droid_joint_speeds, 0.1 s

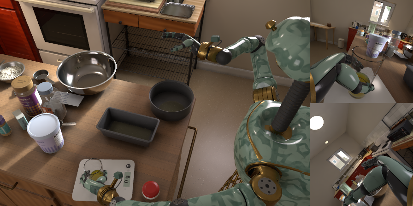R joints 147 68 65 132 34 68 -3, 456 -207 411, 85 52 9, 52 -85 -2, 81, tips 13 -10 103, 18 89 104, 3 90 105. L joints 91 34 46 50 45 -21 -45, 608 188 68, 30 -80 -52, -94 -34 -1, 47, tips 14 -10 104, 17 -69 105, 4 -70 105. Torso joints 723. Camera 265 560 947, 20 -65 -74, -95 -30 0

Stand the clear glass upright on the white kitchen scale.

[0.00, 0.00, 0.00, 0.00, 0.00, 0.00, 0.00, 0.00, 0.000, 0.000, 0.000, 0.000, 0.000, 0.000, 0.000, 0.000, 0.000, 0.00, 0.01, 0.03, 0.05, 0.01, 0.05, -0.04, 0.60, 0.000, 0.000, 0.000, 0.000, 0.000, 0.000, 0.000, 0.000, 0.000, 0.000]
